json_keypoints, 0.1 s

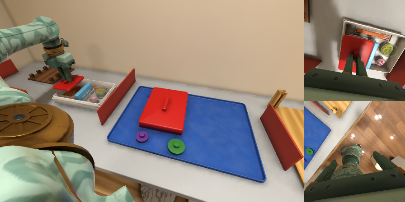R 383 -151 293, 0 0 -100, 0 -100 0, 110. L 203 763 102, 1 0 -100, 61 -80 1, 11. Base. Head 52 40. Camera 145 67 460, 48 60 -64, 78 -62 0
{"right": {"points": [382.9, -151.5, 412.9, 382.7, -86.4, 292.9, 382.7, -216.4, 292.9]}, "left": {"points": [201.5, 763.4, 222.4, 212.5, 750.8, 102.6, 193.8, 775.3, 102.2]}, "base": [0.0, 0.0, 0.000], "head": [0.899, 0.700]}

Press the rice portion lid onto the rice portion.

{"right": {"points": [382.9, -151.5, 412.9, 382.8, -86.5, 292.9, 382.8, -216.5, 292.9]}, "left": {"points": [202.0, 763.1, 222.6, 209.9, 754.6, 102.7, 197.6, 770.7, 102.5]}, "base": [0.2, 0.0, 0.000]}
